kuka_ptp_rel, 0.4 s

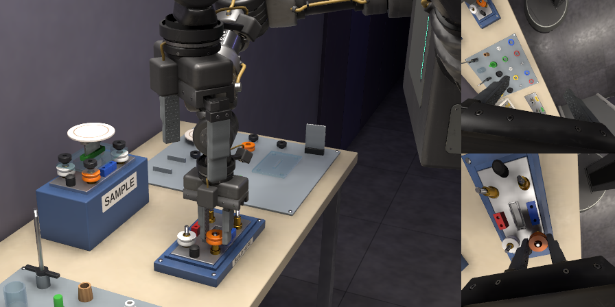R joints 83 1 -113 90 -67 -7 105, 456 -21 61, 0 0 -100, -96 27 0, 34. L joints 147 47 -133 123 -73 31 -166, 419 360 400, 0 0 -100, -61 79 0, 110. Torso joints 899. Camera 267 1093 728, 13 -90 -41, -99 -15 1

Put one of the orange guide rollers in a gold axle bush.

R: PTP_REL {A1 -1.05, A2 -0.20, A3 -0.51, A4 -1.19, A5 0.64, A6 -0.58, A7 -0.90}
R: GRIP(25.3)
